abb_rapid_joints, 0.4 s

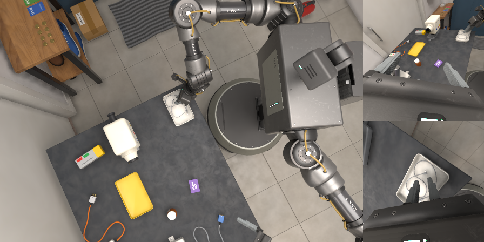R joints 103 2 -121 117 -56 -29 44, 485 -22 39, 42 17 -89, -32 -89 -32, 21. L joints 86 127 -73 124 -34 35 -124, 327 529 306, 77 -46 -43, -63 -65 -43, 110. Torso joints 674. Base. Camera 490 230 1322, -1 -12 -99, -100 7 0
T_ROB_R: MoveAbsJ [103.1,2.3,-121.2,117.5,-56.4,-28.8,43.9], vmax, fine, tool0;
T_ROB_R: g_MoveTo 21.4;
T_ROB_L: MoveAbsJ [85.7,126.9,-73.1,124.4,-34.1,34.7,-124.4], vmax, fine, tool0;
T_ROB_L: g_MoveTo 110.0;
Set_torso [674.2];
Set_base [0.0,0.0,0.0];

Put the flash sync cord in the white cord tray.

T_ROB_R: MoveAbsJ [113.0,3.1,-117.5,126.8,-59.5,-23.0,52.8], vmax, fine, tool0;
T_ROB_R: g_MoveTo 40.4;
T_ROB_L: MoveAbsJ [85.7,127.0,-73.0,124.4,-34.1,34.7,-124.3], vmax, fine, tool0;
